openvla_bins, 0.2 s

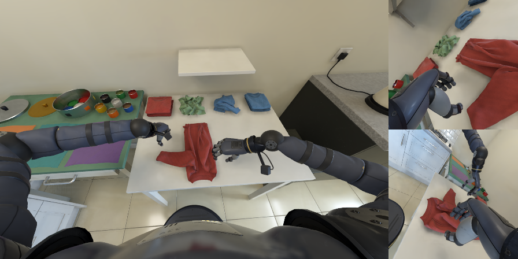R 126 132 587, -18 56 81, -96 -26 -4, 37, tips 15 21 124, 21 73 125, 4 73 125, -13 74 122, -27 76 110. L -156 51 677, -3 65 76, -32 71 -63, 47, tips 15 -16 124, 21 -78 125, 4 -78 125, -13 -78 122, -28 -80 109. Base. Camera 662, 0 -60 -80

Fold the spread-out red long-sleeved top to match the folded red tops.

138 130 127 126 138 128 99 128 128 128 128 128 128 128 128 128 128 128 128 128 128 128 122 146 127 133 116 109 125 128 128 128 128 128 128 128 128 128 128 128 128 128 128 128 128 128 128
